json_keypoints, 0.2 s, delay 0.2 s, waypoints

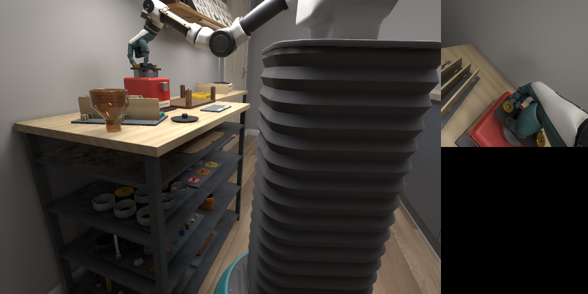R 633 -409 1047, -4 1 -100, 99 -14 -4, 28, tips 16 27 124, 25 71 126, 6 69 126, -10 41 66, -22 39 59. Base. Camera 256 623 1025, 2 -95 -32, -100 -2 2
{"arm": {"points": [637.0, -409.9, 1166.9, 608.7, -405.4, 1047.9, 656.4, -412.3, 1046.1], "thumb": [15.6, 26.6, 124.0], "index": [24.9, 70.8, 126.0], "middle": [6.5, 68.9, 125.6], "ring": [-10.0, 40.5, 65.9], "little": [-21.5, 38.8, 59.3]}, "base": [0.0, 0.0, 0.000]}

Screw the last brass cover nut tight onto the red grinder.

{"arm": {"points": [650.2, -409.9, 1166.5, 623.1, -405.6, 1047.6, 667.6, -412.2, 1045.7], "thumb": [14.6, 26.6, 124.0], "index": [23.3, 66.2, 125.6], "middle": [6.1, 66.6, 125.3], "little": [-21.3, 38.8, 59.4]}, "base": [-0.1, -0.1, -0.001]}
